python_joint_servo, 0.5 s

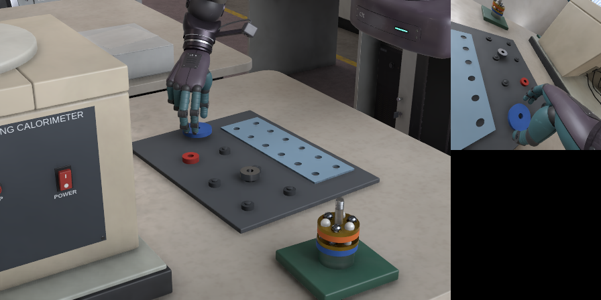R joints 6 66 -36 103 -83 -65 30, 466 -144 45, 0 1 -100, 70 71 0, 66, tips 15 6 124, 24 87 125, 6 88 125, -10 40 66, -21 39 60. Torso joints 726. Base. Camera 1063 1104 631, -42 -80 -43, -88 47 -1
arm.servo_j([0.106, 1.144, -0.627, 1.805, -1.445, -1.139, 0.517])
arm.gripper.move(0.066)
arm.move_thumb(0.015, 0.006, 0.124)
arm.move_index(0.024, 0.087, 0.125)
arm.move_middle(0.006, 0.088, 0.125)
arm.move_ring(-0.010, 0.040, 0.066)
arm.move_little(-0.021, 0.039, 0.060)
torso.move(0.726)
base.move(0.000, 0.000, 0.000)

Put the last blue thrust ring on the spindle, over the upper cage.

arm.servo_j([0.121, 1.184, -0.608, 1.785, -1.419, -1.130, 0.493])
arm.gripper.move(0.050)
arm.move_thumb(0.015, 0.014, 0.124)
arm.move_index(0.024, 0.078, 0.125)
arm.move_middle(0.006, 0.078, 0.125)
arm.move_ring(-0.010, 0.040, 0.065)
arm.move_little(-0.021, 0.039, 0.059)
